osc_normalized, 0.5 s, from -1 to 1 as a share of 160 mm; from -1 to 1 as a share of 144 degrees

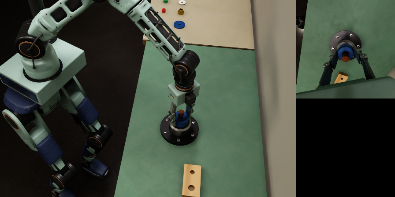R 564 146 82, 1 0 -100, 43 90 0, 57. Camera 887 -570 1138, -35 53 -77, 84 55 0

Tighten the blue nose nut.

[0.004, 0.002, -0.001, 0.005, 0.003, -0.407, 0.35]
